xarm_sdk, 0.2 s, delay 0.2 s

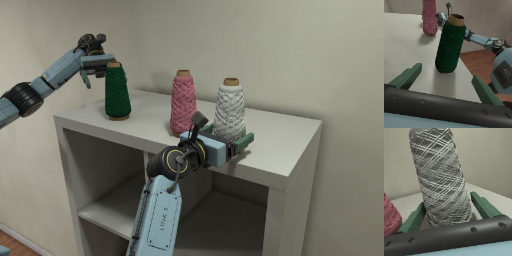R 592 -369 416, 99 9 5, 9 -100 1, 95. L 523 117 472, -19 -87 -46, -97 23 -2, 110. Camera 61 -820 701, 62 69 -37, 74 -67 0
right.set_servo_cartesian([592.5, -369.3, 416.1, 8.3, -87.3, 176.9])
right.set_gripper_position(737)
left.set_servo_cartesian([523.5, 117.3, 471.6, -177.1, -62.9, -105.8])
left.set_gripper_position(848)

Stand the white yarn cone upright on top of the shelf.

right.set_servo_cartesian([585.2, -369.7, 417.2, 8.8, -87.3, 176.4])
right.set_gripper_position(850)
